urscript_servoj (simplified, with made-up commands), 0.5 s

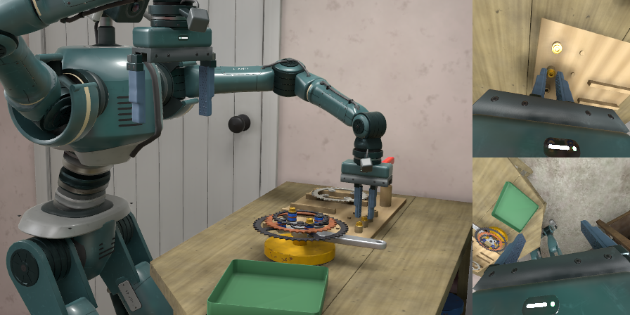R joints 146 57 -128 83 -63 106 -138, 436 -400 1206, 0 1 -100, -39 -92 0, 110. L joints 95 38 -113 73 100 -73 -58, 558 273 896, 0 0 -100, -100 0 0, 19. Torso joints 404. Base. Camera 945 -1261 1339, -42 89 -20, 90 43 1
right: servoj([2.5567, 0.9942, -2.2286, 1.4443, -1.1071, 1.8474, -2.4014])
right: rq_move(0)
left: servoj([1.6528, 0.6719, -1.9664, 1.2681, 1.7413, -1.2659, -1.0171])
left: rq_move(211)
set_torso([0.404])
set_base([0.000, 0.000, 0.0000])

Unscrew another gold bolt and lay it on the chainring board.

right: servoj([2.5554, 0.9960, -2.2295, 1.4471, -1.1083, 1.8448, -2.4007])
left: servoj([1.7767, 0.6926, -1.9349, 1.3568, 1.7773, -1.3814, -1.1354])
left: rq_move(202)
set_torso([0.405])
set_base([0.000, 0.000, -0.0001])
